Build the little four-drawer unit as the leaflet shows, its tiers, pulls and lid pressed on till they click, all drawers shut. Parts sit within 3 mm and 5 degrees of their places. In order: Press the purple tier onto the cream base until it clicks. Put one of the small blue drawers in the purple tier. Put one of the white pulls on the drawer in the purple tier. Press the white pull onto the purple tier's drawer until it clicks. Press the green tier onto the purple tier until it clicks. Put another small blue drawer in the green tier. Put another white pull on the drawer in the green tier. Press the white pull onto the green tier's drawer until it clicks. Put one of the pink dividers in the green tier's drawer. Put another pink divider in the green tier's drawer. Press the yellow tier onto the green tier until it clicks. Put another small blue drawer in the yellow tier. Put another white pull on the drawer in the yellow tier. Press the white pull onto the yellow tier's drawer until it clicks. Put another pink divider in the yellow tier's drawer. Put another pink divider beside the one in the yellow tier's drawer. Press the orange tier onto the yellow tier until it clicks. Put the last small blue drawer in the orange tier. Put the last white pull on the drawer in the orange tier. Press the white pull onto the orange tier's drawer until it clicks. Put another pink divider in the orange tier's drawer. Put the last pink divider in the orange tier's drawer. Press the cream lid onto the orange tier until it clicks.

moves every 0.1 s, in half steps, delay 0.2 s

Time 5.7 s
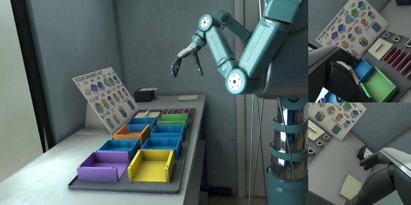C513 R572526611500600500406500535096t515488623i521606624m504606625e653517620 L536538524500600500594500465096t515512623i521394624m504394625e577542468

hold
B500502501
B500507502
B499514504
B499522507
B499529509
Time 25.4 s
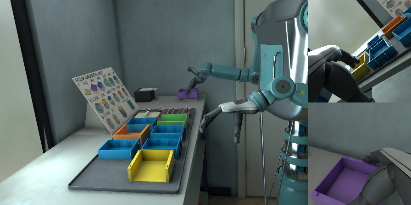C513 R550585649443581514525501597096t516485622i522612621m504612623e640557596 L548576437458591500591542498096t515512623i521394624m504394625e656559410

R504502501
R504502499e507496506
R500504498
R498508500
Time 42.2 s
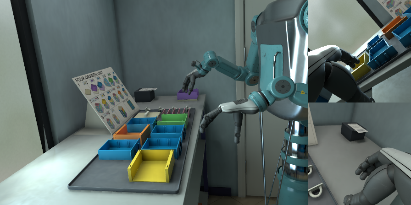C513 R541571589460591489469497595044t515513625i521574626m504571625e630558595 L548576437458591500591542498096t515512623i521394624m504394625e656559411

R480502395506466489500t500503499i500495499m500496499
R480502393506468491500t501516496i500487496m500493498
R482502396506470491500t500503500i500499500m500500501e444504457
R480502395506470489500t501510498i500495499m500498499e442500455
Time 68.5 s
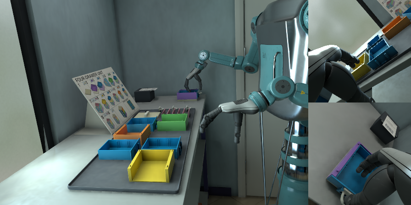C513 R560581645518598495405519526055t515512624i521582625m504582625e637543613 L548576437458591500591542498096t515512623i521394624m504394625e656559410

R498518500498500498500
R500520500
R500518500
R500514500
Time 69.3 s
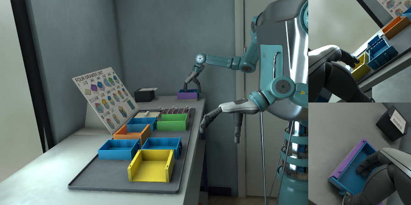C513 R558586645523597494406524525056t515510624i521582625m504582625e634543614 L548576437458591501591542498096t515512623i521394624m504394625e656559410

R502518498t501504500
hold
R504518499t501506500i500503500
hold
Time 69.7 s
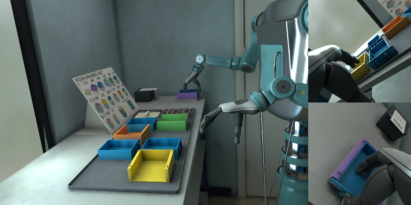C513 R558587646523597494406524525057t514508624i521580625m504582625e633543614 L548576437458591501591542498096t515512623i521394624m504394625e656559410

Rt501507500i500503500
R502520498t501508500i500503500
R502524498i500504500
R504530499t502509500
R504534499t502510501
R504536499t502511501i500505501
Rt502512501i500506501
Rt502513500i500507501m500501501
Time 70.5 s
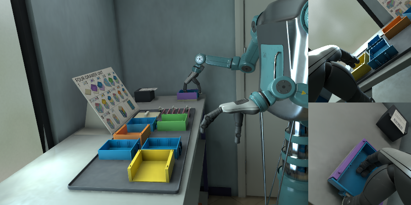C513 R558587646523597494406524526058t514508624i521580625m504581625e633543614 L548576437458591501591542498096t515512623i521394624m504394625e656559410

Rt503514500i500508501
Rt503515500
R507532497t503516499i500509500
R507526497t503516499
R504520499t503516499i500509500
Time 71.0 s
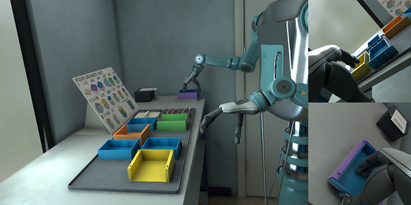C513 R557587646524597494406524525058t515508625i521579626m504582625e632543614 L548576436458591501591542498096t515512623i521394624m504394625e656559410

R502514498t503515499
R502508498t503515499
R500502500
R498494500i500501500
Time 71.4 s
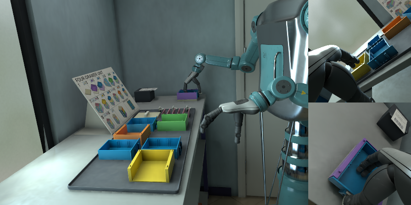C513 R558586646524597494407525525057t515511624i521585626m504582626e633543614 L548576437458591501591542498096t515512623i521394624m504394625e656559410

R498484500i500496500
R497472493502498502500t501501500i500501500m500506500
R495462485502494502500t500487501i500507499m500512499
R490460463502486502500t498474501i500513499m500517499
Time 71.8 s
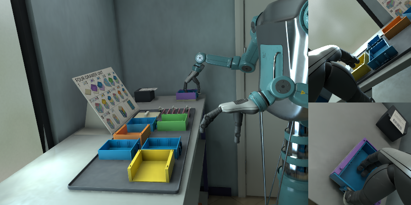C513 R558585645523597494406524525049t517521624i521588626m504582626e634542614 L548576437458591500591542498096t515512623i521394624m504394625e656559410

R480466434501476504500t498471499i500516499m500518500
R473476410499470504500t498473496i500517497m500518498
R470484401499472504500t499479493i500517493m500518494
R469490399499472504500t498483492i500513492m500514493
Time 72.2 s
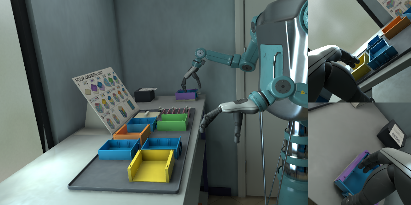C513 R556577638522598497404522516083t516501625i521599625m504599625e634541615 L548576437458591500591542498096t515512623i521394624m504394625e656559410

R467494399497470503500t498490494i500511493
R467498399497464505500
R467500399495456505500t501498498i500502498e468514485
R467502399495454505500
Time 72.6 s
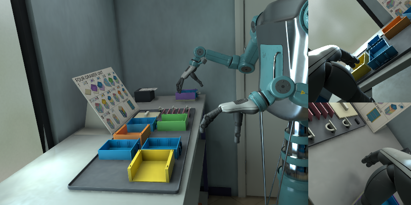C513 R549574616519598502402519495096t514478617i521616619m504617619e631543613 L548576437458591500591542498096t515512623i521394624m504394625e656559410

R465502398494456507500t502499500
R465502398494458507500
R467502399497460505500
R467504399497460505500
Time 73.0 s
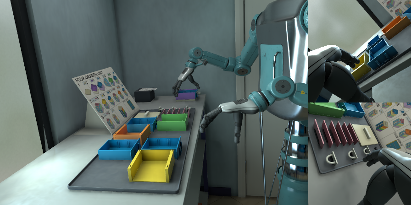C513 R542574595514599504408515463096t515476616i521618617m504618618e623546610 L548576437458591500591542498096t515512623i521394624m504394625e656559411

R466504401495460505500
R466502401495460505500e442516457
R466502401497460505500
R465502398496458507500
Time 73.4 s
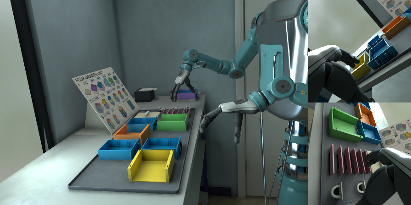C513 R534575573509599505423510437096t515476616i521618617m504618618e611548604 L548576437458591500591542498096t515512623i521394624m504394625e656559411

R465502400494456507500
R465500400495460505500
R465498400495466503500
R466498401495470503500
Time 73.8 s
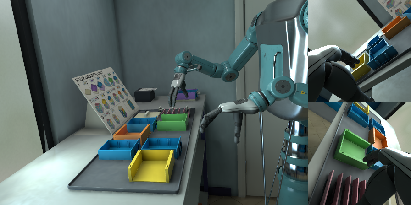C513 R527575551503600505446506416096t515476616i521618617m504618618e598550594 L548576437458591500591542498096t515512623i521394624m504394625e656559411

R466498402495472503500
R470496414496474501500
R476496431496476501500
R485496458498484502500
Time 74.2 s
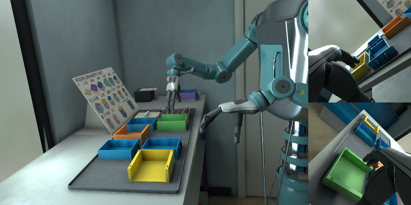C513 R519575530501600502468502405096t515476616i521618617m504618618e585547581 L548576437458591500591542498096t515512623i521394624m504394625e656559411

R494498482
hold
hold
hold
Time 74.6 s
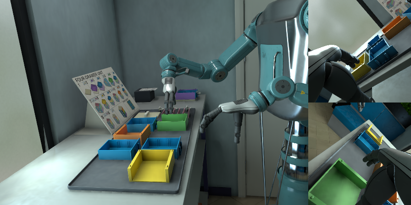C513 R516574520500600501479501402096t515476616i521618617m504618618e579544573 L548576437458591500591542498096t515512623i521394624m504394625e656559410

hold
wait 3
R500520502
R497540503498500500500
R498546502
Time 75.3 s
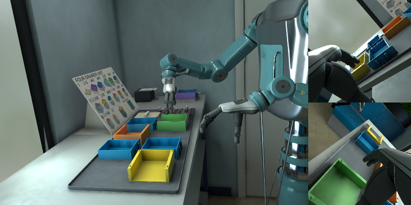C513 R516575520500600501479501402096t515476616i521618617m504618618e579545574 L548576437458591500591542498096t515512623i521394624m504394625e656559410

R498540502
R500534500
R500530500
R500522500
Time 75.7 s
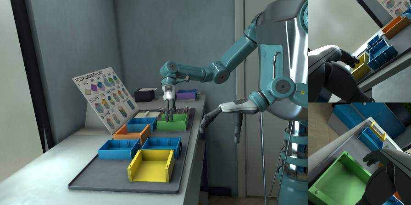C513 R515584520501600500479500402096t515476616i521618617m504618618e580547573 L548576437458591500591542498096t515512623i521394624m504394625e656559410

R500514500
hold
R500502498
Rt500502501i500497502m500497502
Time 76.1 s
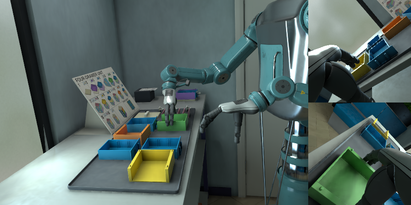C513 R515588520500600500479500402096t515476616i521618617m504618618e581548572 L548576437458591500591542498096t515512623i521394624m504394625e656559410

R500500500t500505503i500495503m500495503
Ri500495503m500495503
Rt500504502i500495503m500495503
Ri500496503m500495503
Rt500497498i500501500
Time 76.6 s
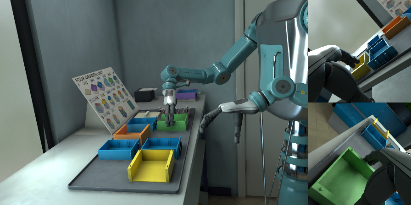C513 R515588520500600500479500402096t515479618i521614619m504614621e581548572 L548576437458591500591542498096t515512623i521394624m504394625e656559410

Ri500501499m500495503
Rt500512504i500489504m500496501
Rt500529507i499478506m500490501
Rt501543506i499470506m500485500
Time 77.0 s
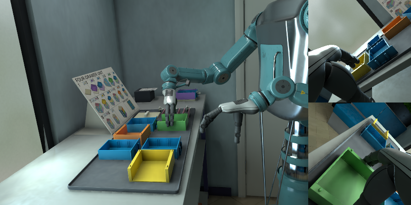C513 R515588520500600499479500402096t515478618i521614620m504610624e581548572 L548576437458591500591542498096t515512623i521394624m504394625e656559410

R500500500t501541505
R500486498t501542505i499471506m500482502
R500470498m500482502
R500452500t501540504
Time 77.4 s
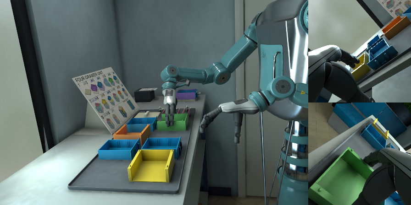C513 R515588520500600500479500402096t515483620i521609622m504608624e581548572 L548576437458591500591542498096t515512623i521394624m504394625e656559410

R500444502
R500440502
R500446500i499468506m501480502
R500468500
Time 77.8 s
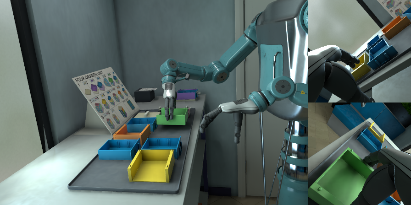C513 R515579520500600500479500402096t516484621i521611621m504609624e580546574 L548576437458591500591542498096t515512623i521394624m504394625e656559410

Rt499538503
hold
R500500500
R502498502500502500500t498537503
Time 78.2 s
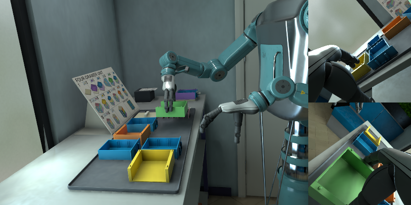C513 R515572520500600500479500402096t517485621i521612621m504610624e578544574 L548576437458591500591542498096t515512623i521394624m504394625e656559410

R508496520500514502500
R515496544499528504500e540528531
R522494568496542507500
R529492582496552509500t497537503i499466507m500478502
